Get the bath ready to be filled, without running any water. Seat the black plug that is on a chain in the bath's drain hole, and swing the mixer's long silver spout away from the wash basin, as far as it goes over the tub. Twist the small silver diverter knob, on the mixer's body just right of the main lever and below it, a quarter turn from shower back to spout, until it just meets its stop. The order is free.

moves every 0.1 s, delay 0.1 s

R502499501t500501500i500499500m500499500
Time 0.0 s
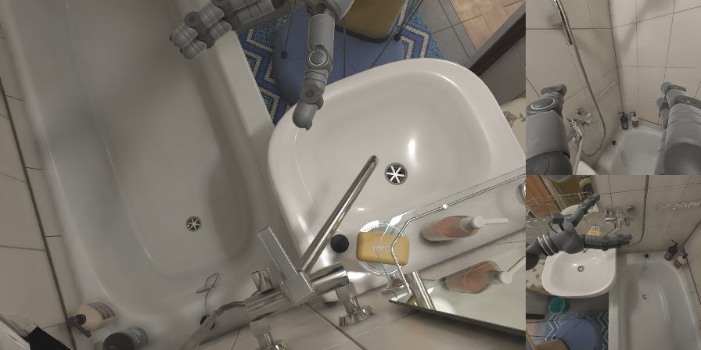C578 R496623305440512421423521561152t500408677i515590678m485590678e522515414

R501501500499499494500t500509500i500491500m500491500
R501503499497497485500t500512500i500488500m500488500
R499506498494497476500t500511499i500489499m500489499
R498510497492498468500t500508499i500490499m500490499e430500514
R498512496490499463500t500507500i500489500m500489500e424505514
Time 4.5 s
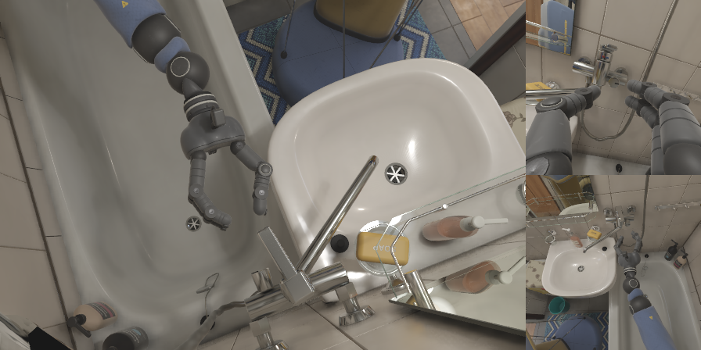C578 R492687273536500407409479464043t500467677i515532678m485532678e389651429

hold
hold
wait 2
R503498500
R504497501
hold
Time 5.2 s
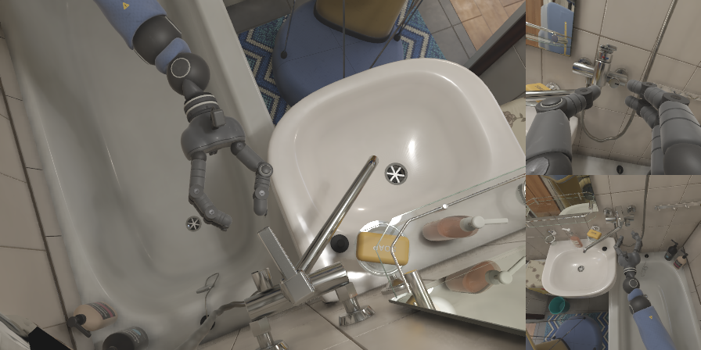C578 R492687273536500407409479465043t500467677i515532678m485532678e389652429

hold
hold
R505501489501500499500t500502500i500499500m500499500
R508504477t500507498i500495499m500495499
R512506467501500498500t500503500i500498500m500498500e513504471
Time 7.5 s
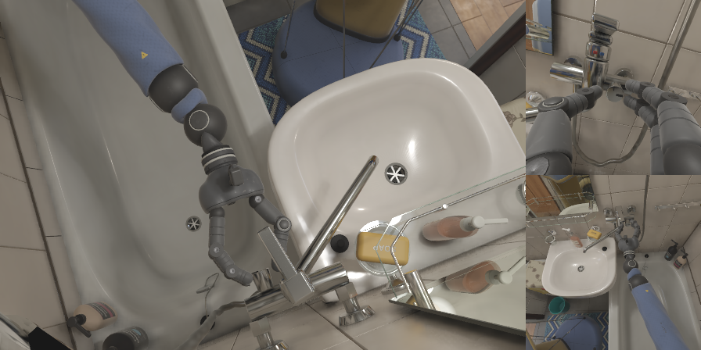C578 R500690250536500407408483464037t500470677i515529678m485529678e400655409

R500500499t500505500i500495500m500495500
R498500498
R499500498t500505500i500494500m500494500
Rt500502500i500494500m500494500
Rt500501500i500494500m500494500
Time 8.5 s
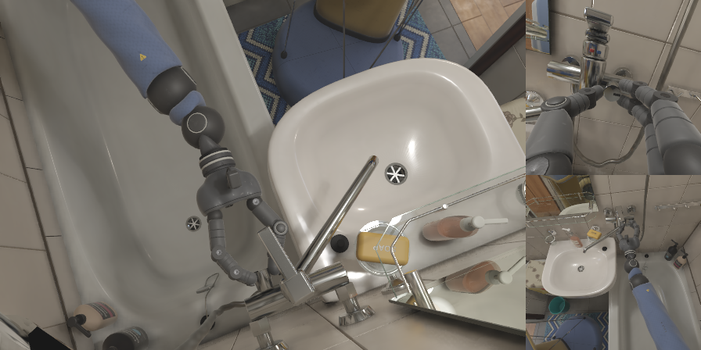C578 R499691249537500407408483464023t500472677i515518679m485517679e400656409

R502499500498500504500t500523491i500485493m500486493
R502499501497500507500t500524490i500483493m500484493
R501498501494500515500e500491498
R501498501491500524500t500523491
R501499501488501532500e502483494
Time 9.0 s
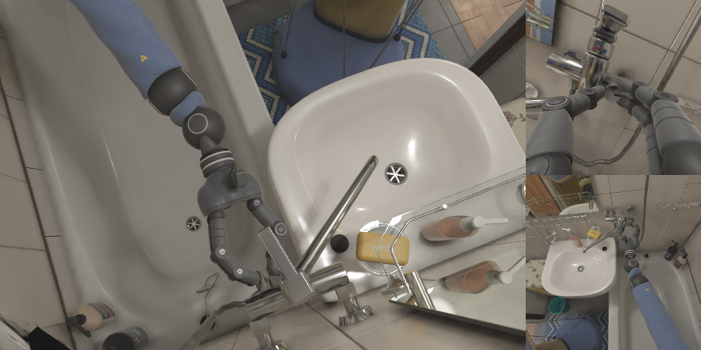C578 R500691249537500407413466465019t500475676i515517678m485516678e400654408

R501499501485501538500
R501499501484500542500e504477491
R501499501484500543500
R501499501484500542500e505477490
R501499501485500540500
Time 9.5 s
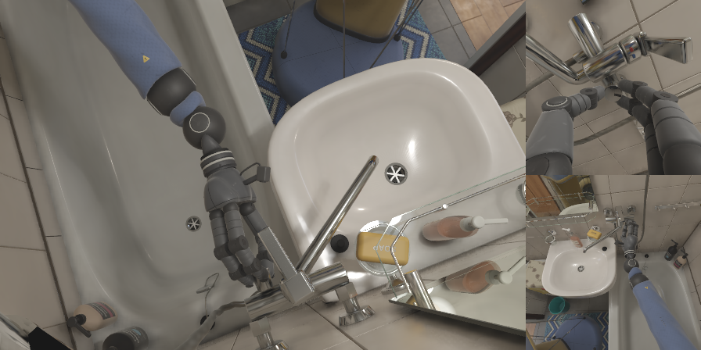C578 R500691249536500407458411483019t500475676i515517678m485516678e402643404

R501499501486500536500e506480491
R501499501488500531500
R501499501491500524500
R501499501494501517500e499500500
R501499501496501511500e497509503
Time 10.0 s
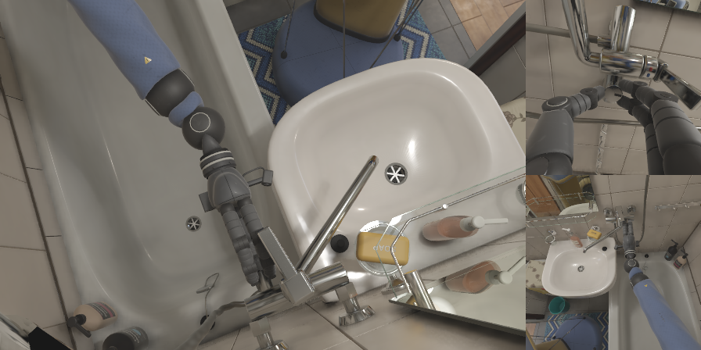C578 R500690249537500407511401504019t500476676i515518678m485517678e404634400

R501499501498500506500e496512505
R501499501499500503500
hold
R501499501t500521491i500482492m500483493
hold
Rt500516494i500486495m500487495
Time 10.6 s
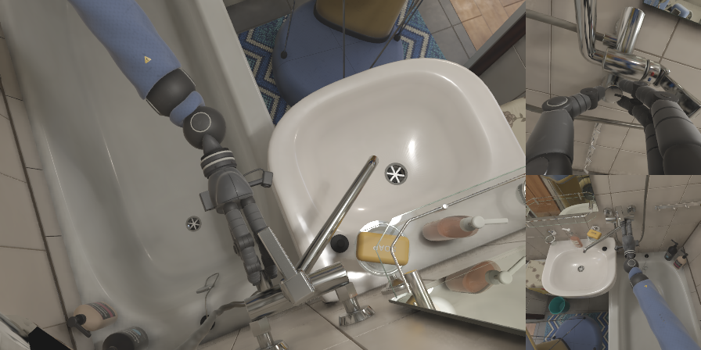C578 R500690249536500407519402507019t500476676i515518678m485517678e404637401

Rt500506499i500495499m500496499
Rt500499500i500501500m500501500
Rt500498500i500502500m500502500
R501499501t500497500i500503500m500503500
Rt500496500i500503500m500504500
Rt500488500i500515499m500516499
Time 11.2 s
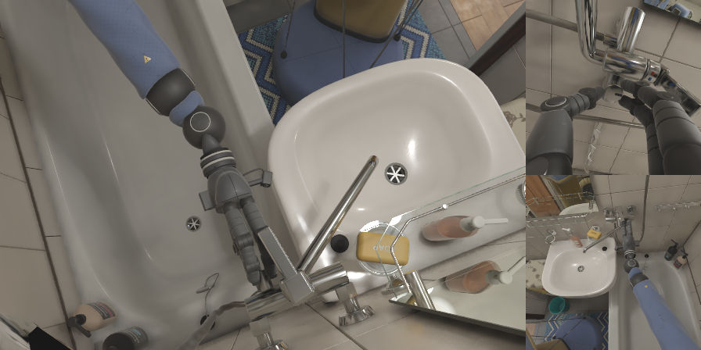C578 R499691249536500407519402507026t500473677i515522679m485520678e403637401

Rt500484500i500522499m500521500
Rt500489500i500517500m500517500
Ri500508500
Ri500501500m500502500
hold
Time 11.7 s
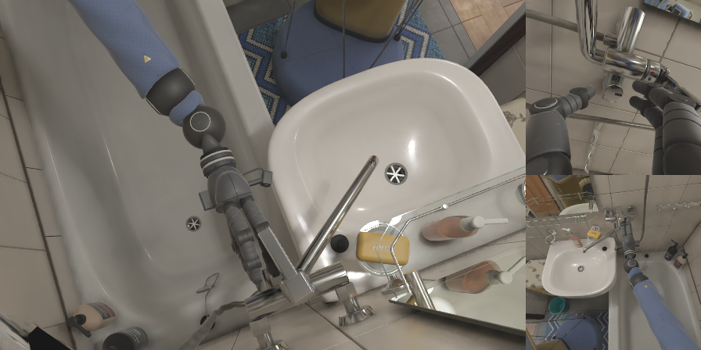C578 R499691249536500407519402507060t500458677i515541678m485540678e403637401

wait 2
R500499504
R497498513
R492498525501500500500
R490498539503500500500e482491530
R491499548505499501500e478486538
R501499552510499501500e478487542
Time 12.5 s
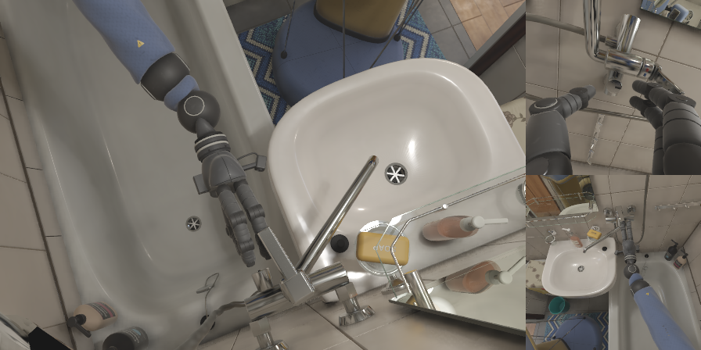C578 R496691259536502407519402505060t500458677i515541678m485540678e398635409

R512501552515499502500e481489541
R521500550517499502500e487476531
R527502547518499503500e496466517
R536502538518499503500e506461498
R545504529517499502500e515461481
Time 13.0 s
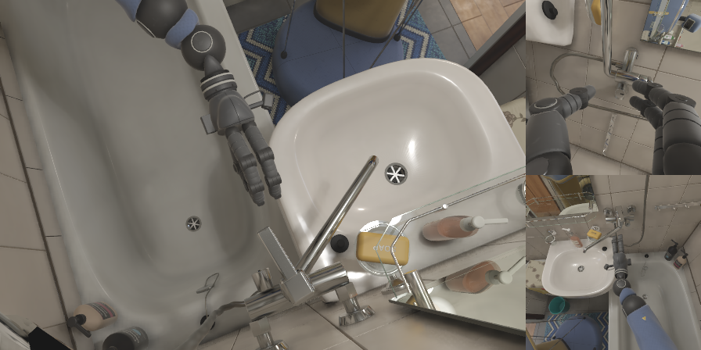C578 R502692285536525410522404483060t500458677i515541678m485540678e391625425

R551504522516499502500
R553505519515499503500
R553503518515500503500e536456457
R553504517515500502500e543455455
R552508511514500502500e546462453
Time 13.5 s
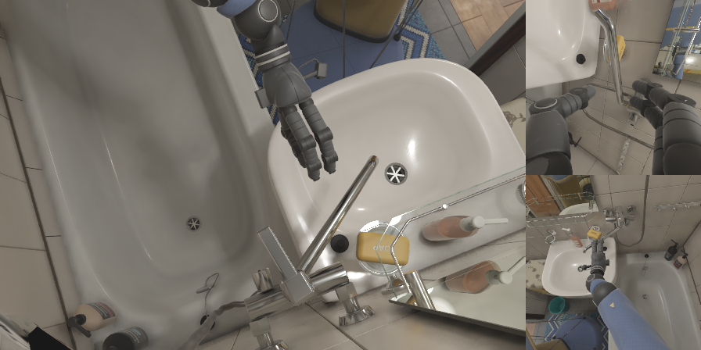C578 R526695297536549420525413458060t500458677i515541678m485540678e403605409

R549514502512499502500e547475453
R538521486e537496458
R526527475503500501500
R516526472
R512521478
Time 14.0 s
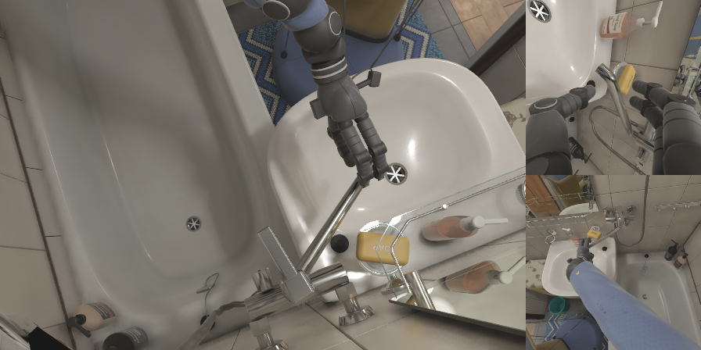C578 R547705295535562429527421445060t500458677i515541678m485540678e425597386

R507514496e503515491
R500510515e494509502
R488507528e482507515
R476506532500501500500e471510526
R464504530e463510536
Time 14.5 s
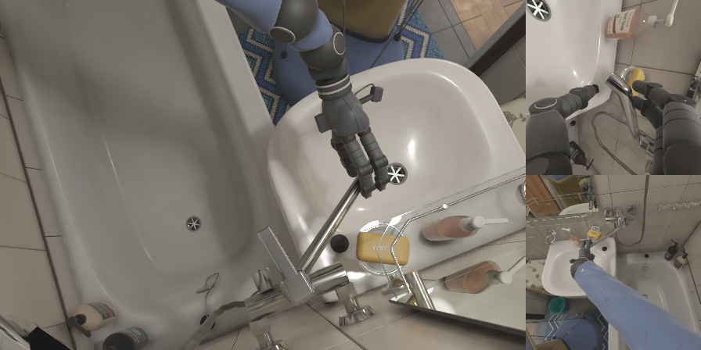C578 R548713295535562429528421445062t500458677i515541678m485544679e425603383

R456502527500502500500m500493499e458509544
R451500521500502500500m500490499e459508548
R450500516500502500500m500489498e460510551
R448499510500502500500m500487498e463510552
R448499505500503499500m500487498
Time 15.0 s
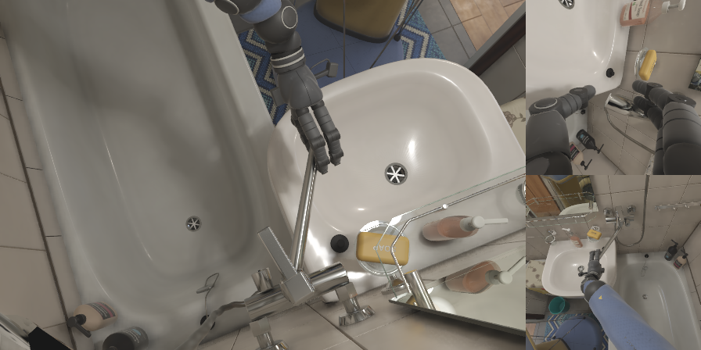C578 R529714306533562429527421444064t500458677i515541678m485548679e407606404

R447499500m500488498e466526553
R447500496500503500500m500489498e469527551
R448500491500503500500e479518540
R453499486500503500500e486509530
R460498484m500495499e490505523
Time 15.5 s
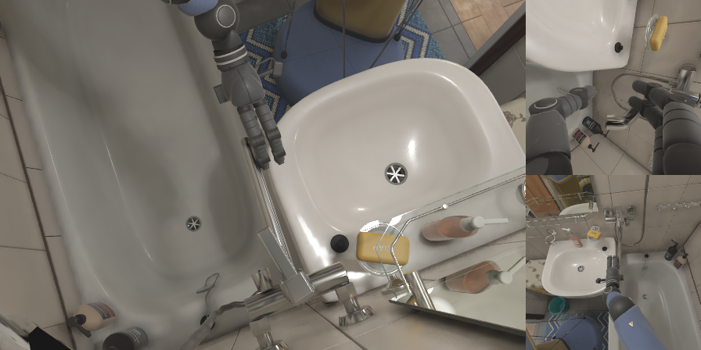C578 R500714306531562428524421443058t500458677i515541678m485537677e392614427

R466499484500502500500m500497500e492505518
R472498486m500498500e495504512
R478498487500502499500m500499500e497504507
R483498489m500501500e498503505
R486498491500502500500m500502500
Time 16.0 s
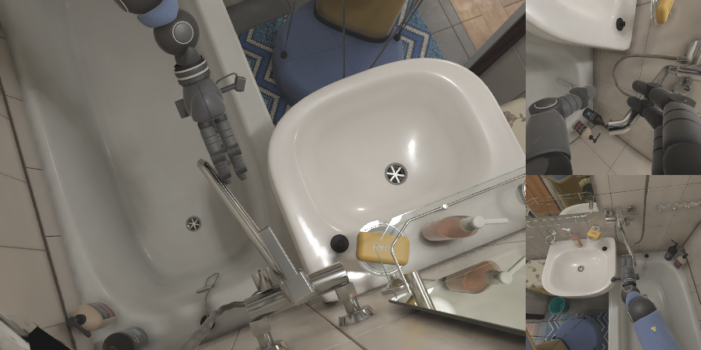C578 R484714299530562427523421443057t500458677i515541678m485535677e389615434

Rm500503501
R494498496
Rm500505501
Rm500507501
R494498499t500504500i500496500m500498501
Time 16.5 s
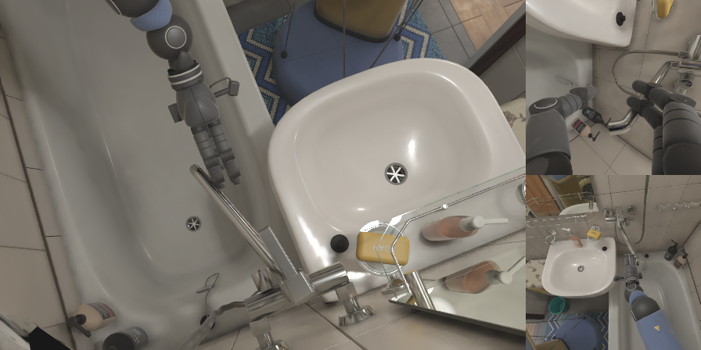C578 R482714298529562427524422443057t500458677i515541678m485535677e389615434

R492498509t500505500i500495500m500497501
R488498521501503498500t500505500i500495500
R480498534501504496500t500505500i500495500m500497500e486507544
R474497541502505494500t500505500i500495500m500498500e484509556
R468497542502506493500t500506499i500496499m500495499e485512563
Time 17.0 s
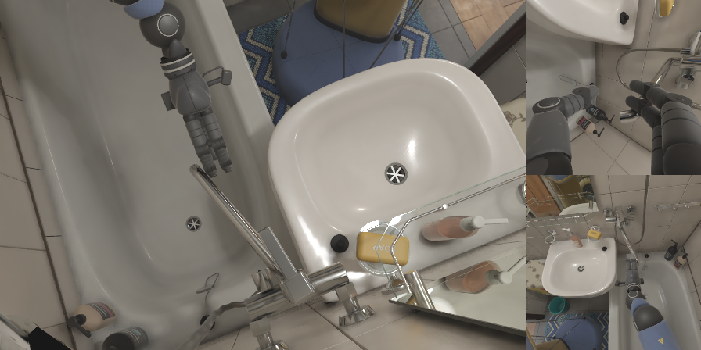C578 R476714305529562427521422442048t500464677i515536678m485533678e386617444

R467497537503507492500t500511497i500492498m500491498
R469496522504508490500t500500499i500499500m500501500e492517548
R472494505505510488500t500497501m500503501e495518531
R476493492506511487500e498512513
R479492486506511487500e499506504
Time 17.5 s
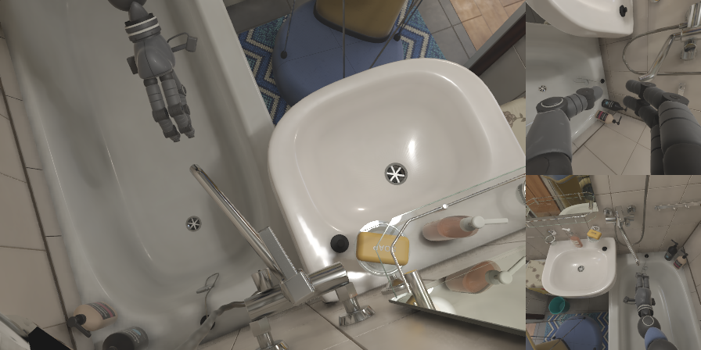C578 R460713320529561426500423436038t500469676i515530678m485530678e380624470

R481490483505511487500e500500499
R482491484505511487500
R485491487504509489500
R488493490503507492500
R494496495502505496500
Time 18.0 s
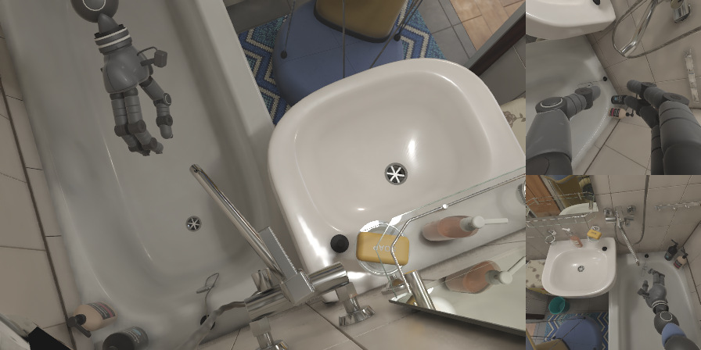C578 R449709312529562427470433432042t500467677i515531678m485531678e380624470

hold
hold
hold
hold
hold
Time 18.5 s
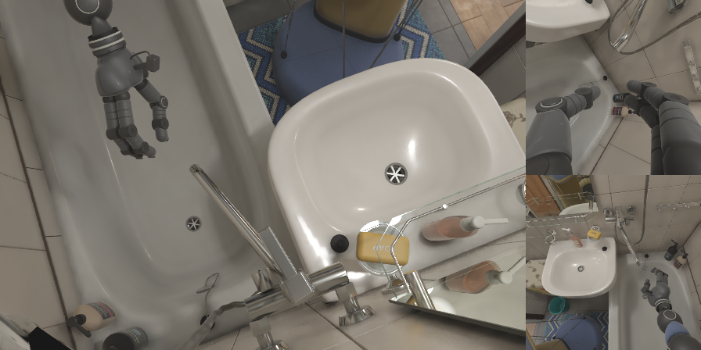C578 R448709311528562427465436432042t500467677i515531678m485531678e380624469

R501500500
R501503500e500506501
R501509500e500511501
R502515501e500518502
R502519501e500524502
R501524501e499528502
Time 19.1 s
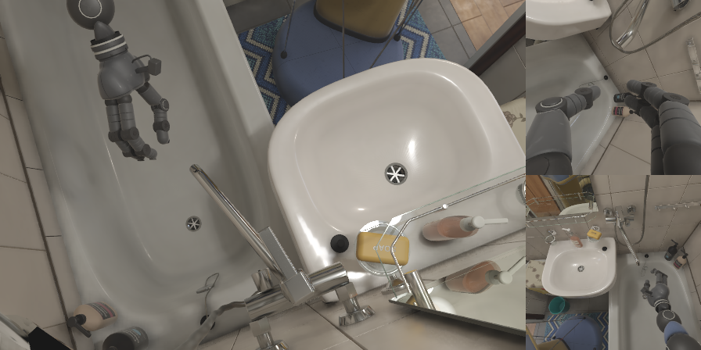C578 R448713310528562427465436432042t500467677i515531678m485531678e380628469

R501525501e499526501
R501523500e500522501
R502521500e500522501
R502521501e500525502
R501521501e500526502
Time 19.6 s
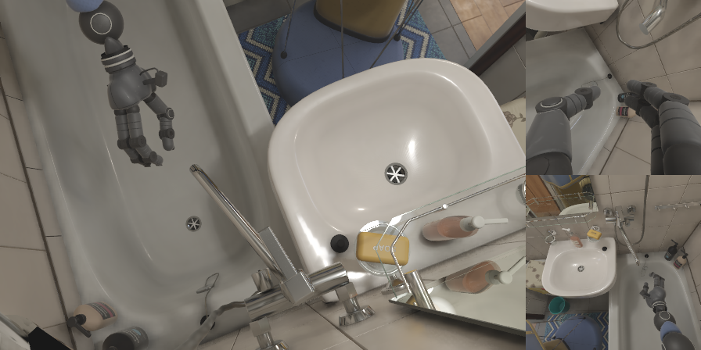C578 R448726310528562427465436432042t500467677i515531678m485531678e380640469

R501521501e500525502
R501523500e500525501
R502523500e500526501
R502522500e500525502
R501521501e500525502
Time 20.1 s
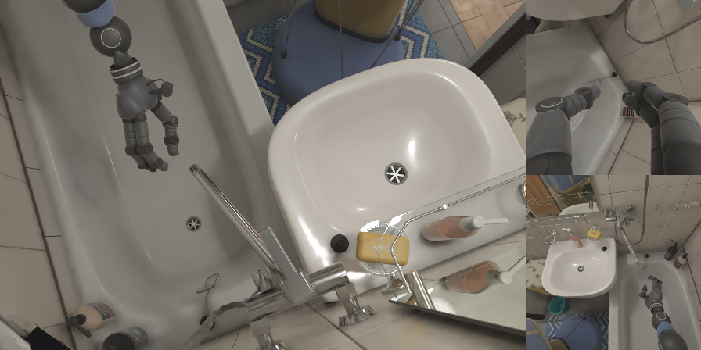C578 R448738310528562427465436432042t500467677i515531678m485531678e380653469

R501522501e500525502
R501523501e500526502
R501522500e500526501
R501522500e500526501
R502520500e500525502
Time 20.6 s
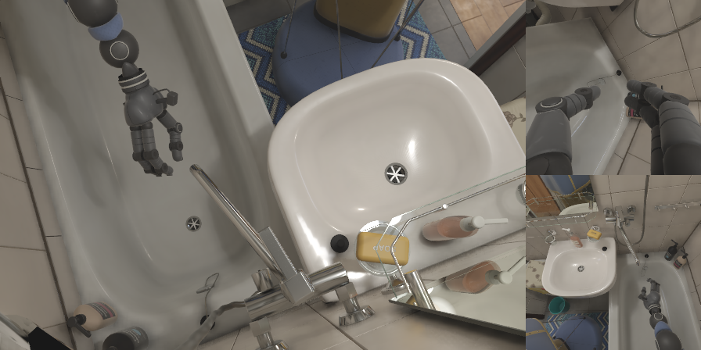C578 R448749311528562427465436432042t500467677i515531678m485531678e380665469

R502516501e500523502
R501511501e500517503
R501505500
hold
hold
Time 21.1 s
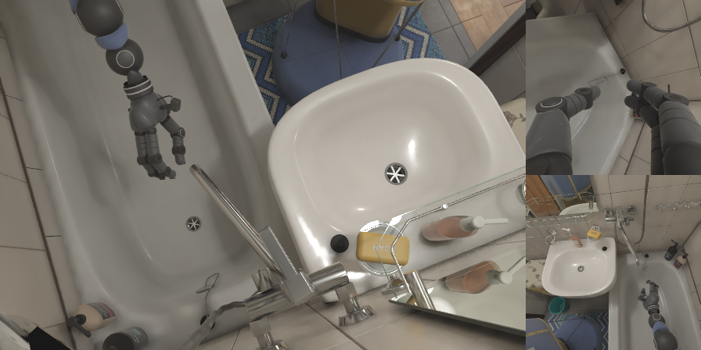C578 R447759311528562427465436432042t500467677i515531678m485531678e380674469

hold
R501499501
hold
R501499500
R501499498
R500500495
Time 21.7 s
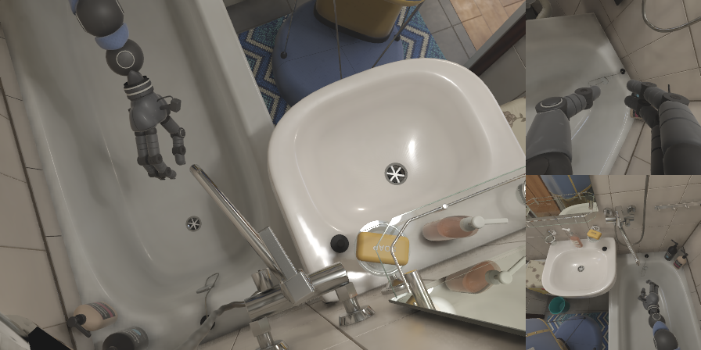C578 R448759311528562427465436432042t500467677i515531678m485531678e380674469

R499500491
R497501487500501500500e500506490
R496501483e501508485
R497502479500501500500e501508483
R497503475500502501500e502510478
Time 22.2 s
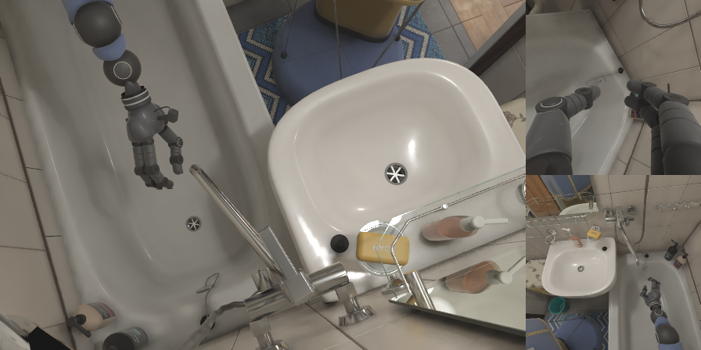C578 R446760304528562427464436432042t500467677i515531678m485531678e381675464

R497503473e503511475
R497504470500502500500e503512475
R497506467500503499500e504514473
R499507465500503499500e505518470
R500507463500503499500e506522469
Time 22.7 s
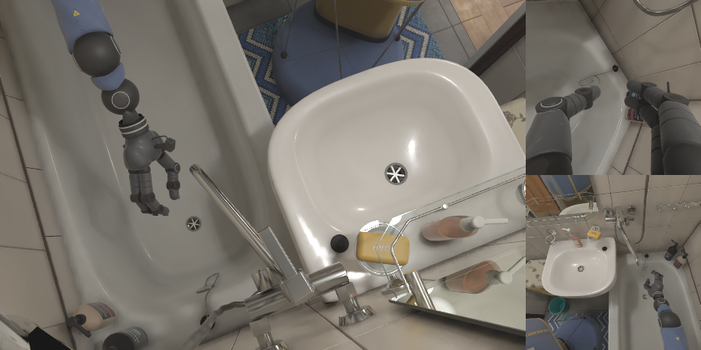C578 R444763288525563426461437433042t500467677i515531678m485531678e382680451

R501509463501503498500
R503511462501503497500e509525466
R504511461500504497500
R505516462500505497500e512532467
R506516462501505496500e513535469
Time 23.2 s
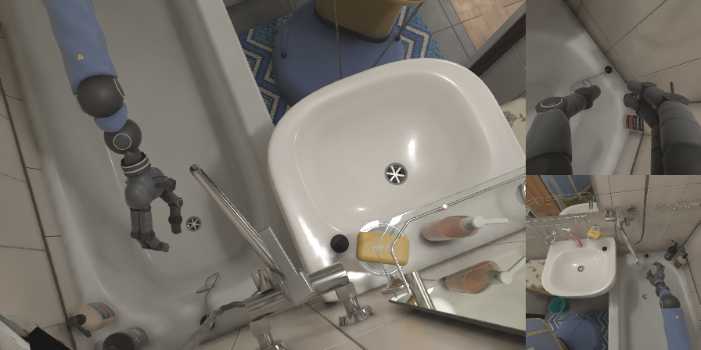C578 R444769270525563426456440434042t500467677i515531678m485531678e387690434

R508519465501504495500e515536468
R509520466501504495500e516535471
R509522469501505495500e517536472
R509524471502506494500e518536474
R509525474502505494500e519537476
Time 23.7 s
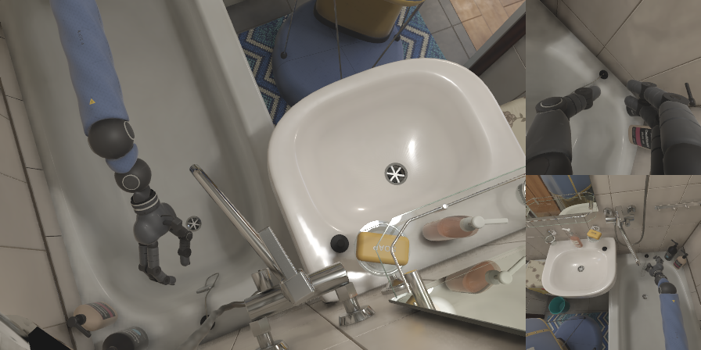C578 R448779251525563426446446436042t500467677i515531678m485531678e395707418

R510526477502505494500e519536479
R510527480502505494500e519534481
R510526482502505493500e519533483
R509526485502505494500e519532485
R508526488502504495500e518530488
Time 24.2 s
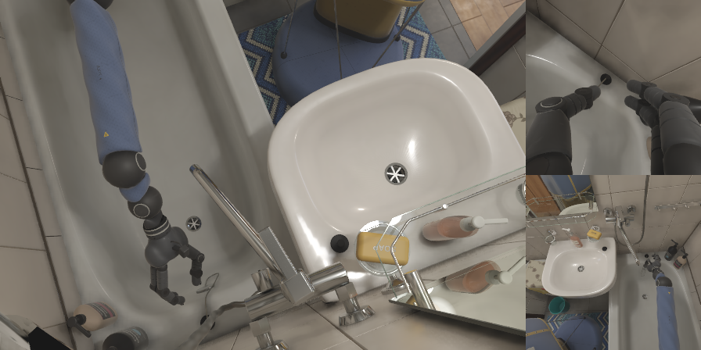C578 R453795238527563427433458439042t500467677i515531678m485531678e404724407

R508524491502504495500e516526490
R507521493502504495500e515524491
R507517494502503496500e514520492
R506515496502503497500e512516493
R505510497501502498500e509512494
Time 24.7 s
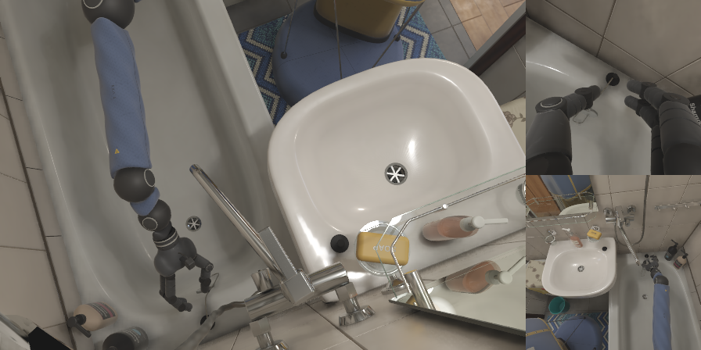C578 R456807234528564428426466441042t500467677i515531678m485531678e412736402

R504508499501501499500e507510496
R501503499e505506497
Re503502498
hold
R501498501500500500500
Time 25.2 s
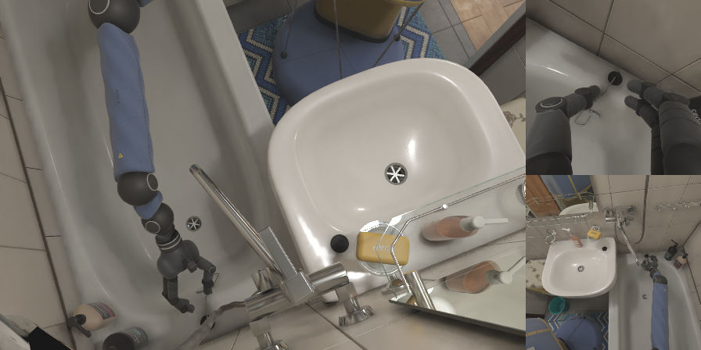C578 R457810233528564429425468442042t500467677i515531678m485531678e414740401

hold
R502499498t500505500i500495500m500495500
R505502490
R508504482t500505500i500495500m500495500
R510506476500501500500t500502500i500499500m500499500
R510507476t500507498i500495499m500495499
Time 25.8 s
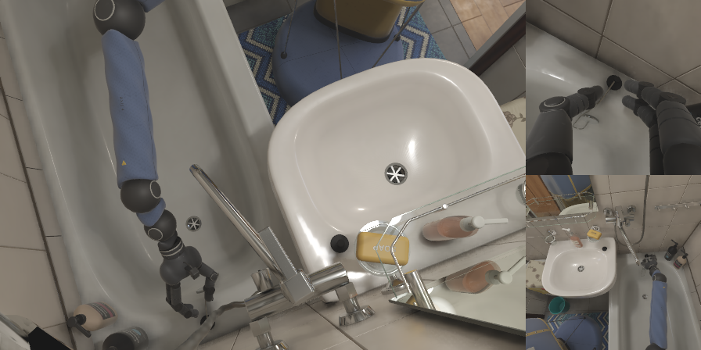C578 R459812228528564429425469442032t500472677i515527678m485526678e417740397

R509508478t500501500i500499500m500499500
R507508481t500505499i500496499m500495499
R506507486t500498501i500500501m500500501
R505507491m500501500
R504506493
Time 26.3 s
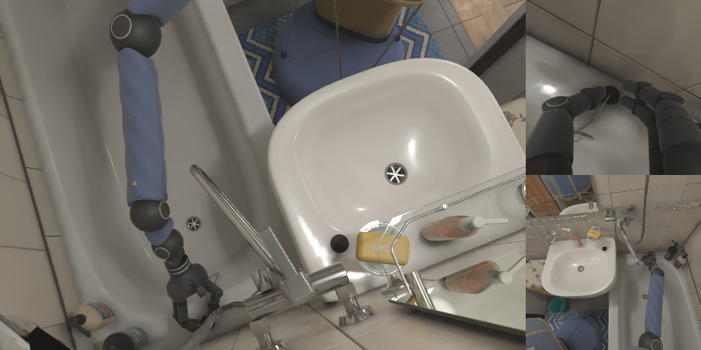C578 R462816218528564429425469442025t500476676i515524677m485523678e427741387

R503505495t500499500m500501500e509500491
R502502497
hold
hold
hold
Rt500506500i500493500m500494500
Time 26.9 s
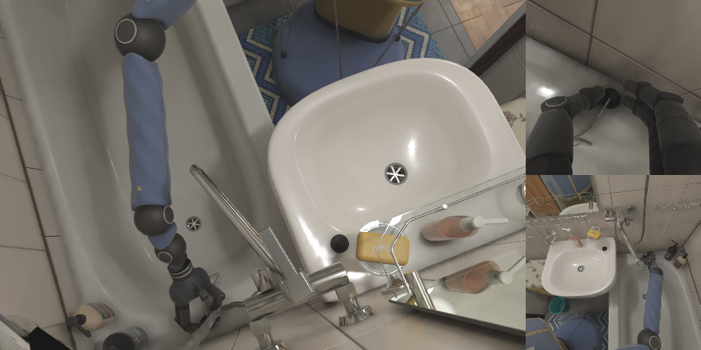C578 R463819216527564429424468443028t500474676i515525678m485525678e430741384

Ri500496500m500496500
Rt500507498i500494498m500494498
Rt500503500i500495500m500496500
Rt500504500i500495500m500496500
Rm500497501
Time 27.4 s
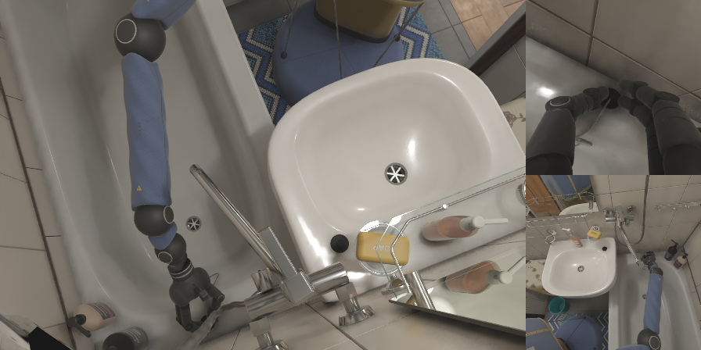C578 R463819216527564429424468443015t500481676i515518678m485519677e430741384

Rt500504501i500497500m500496500
Rt500506498i500495498m500495498
Rt500512494i500490496m500490496
Rt500513493i500490496m500488495
Rt500512495i500492497m500488496
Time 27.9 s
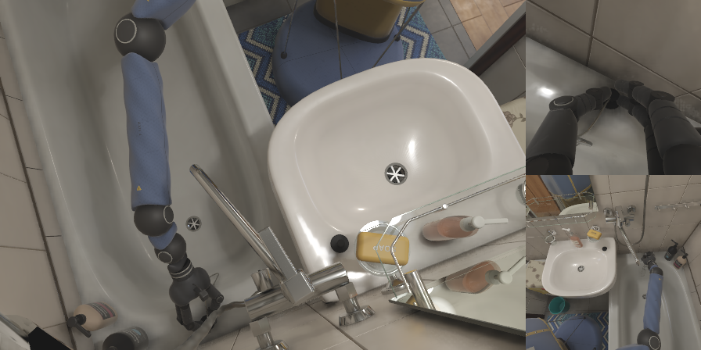C578 R463819216527564428424469443005t500486675i515509676m485517678e430741384

Rt500505498i500500501m500492497
Rt500503500i500504502m500493498
hold
Rt500504499i500502501
R500496502t500506498i500499500m500492498
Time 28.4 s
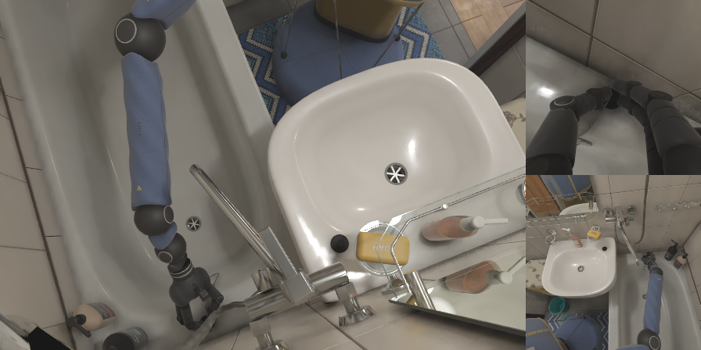C578 R463819216527564428424468443004t500486676i515508676m485517678e430741385

R498486508
R494477518500502500500t500504498i500501500m500493498
R489477533500506500500t500501499i500503501m500495498
R486484544500510499500e466507543
R484492549500513499500m500494498e467509548
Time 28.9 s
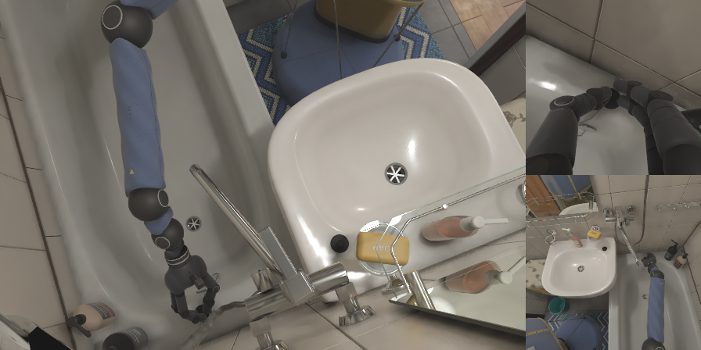C578 R460812226523565427421468447005t500485676i515509676m485517678e422741393

R484498550500514500500t500504499i500499500e472511547
R485505549500515500500t500507498i500497499m500493498e478514544
R486513546500514500500t500508497m500492497e483515541
R488527538500513500500i500497499m500491497e491518532
R491539529500511500500t500506498e499523524
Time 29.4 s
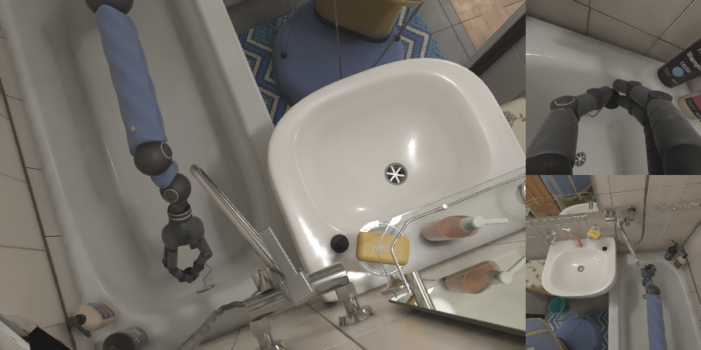C578 R451815250504564424410469469004t500486676i515508676m485517678e407746417

R494547523500510500500t500505498i500499500m500492497e505526518
R495548520500510500500t500503499i500502501m500493498e507526515
R494548520499510500500t500501500i500504502m500495499e509526513
R495548520499510500500i500504501e510525512
R495548520500510501500e511523510
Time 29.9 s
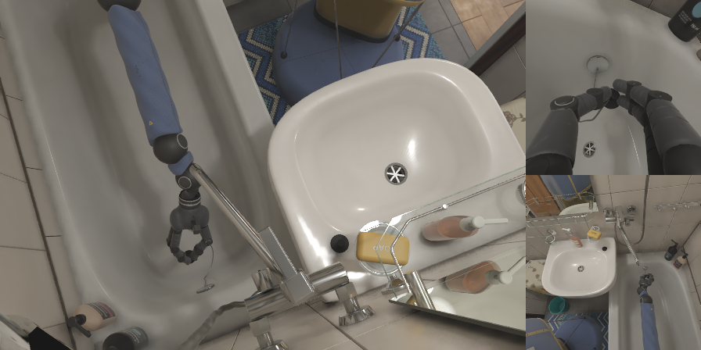C578 R447837261492565424406469484005t500486676i515508677m485517679e409758427

R495548519500509501500e512524508
R495549519500509500500t500502499e513524507
R495548519500509500500m500496498e514524506
R495548518500509501500e517523503
R496550516500508501500e519523501
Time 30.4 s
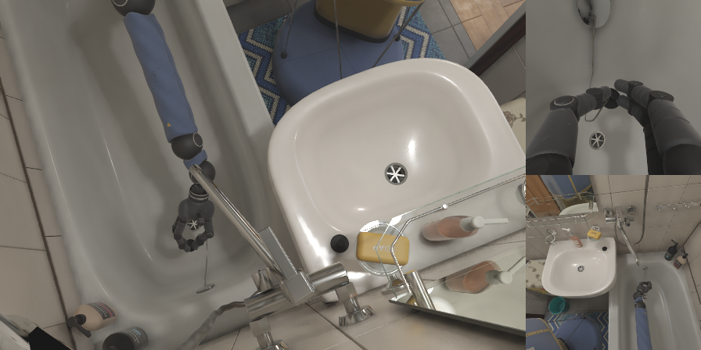C578 R443863271479565427405469500007t500485676i515511677m485517679e414770431

R497550512499506500500m500496499e520522497
R498552510499505500500t500503499e522523495
R498551508500504501500t500504499i500499500m500495499e524523493
R499549508500503501500t500504498m500494498e526523493
R499540507500503500500t500504498i500498500e523519493
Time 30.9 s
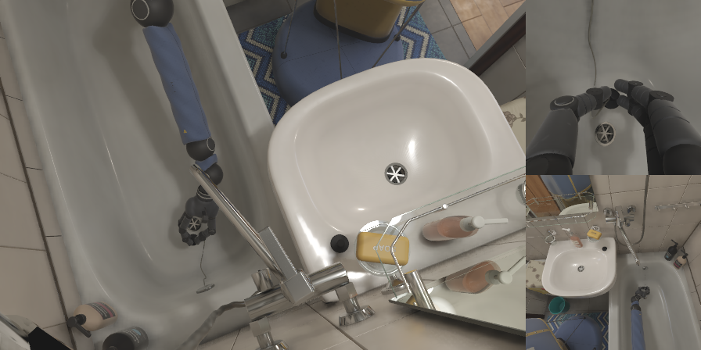C578 R441893277471565429406469510006t500485676i515510677m485517679e425781430

R499530506500503500500t500503499i500499500e518514495
R500514502e511508496
Rt500502499i500501500m500495498
hold
Rm500496499
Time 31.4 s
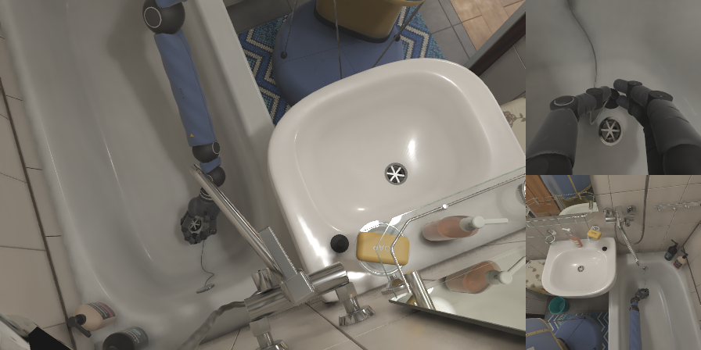C578 R440903279469564430406469513006t500485676i515509677m485517679e432787428

Rt500503499
hold
hold
R501498500
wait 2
R497503511
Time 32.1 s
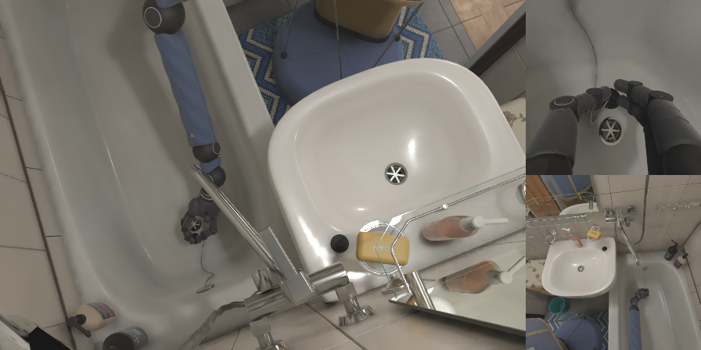C578 R441903279469564430406469513006t500485676i515510677m485517679e432787428

R494507522
R492512531
R492513531500499501500e492501518
R494516524e498502511
R496516513e505505503
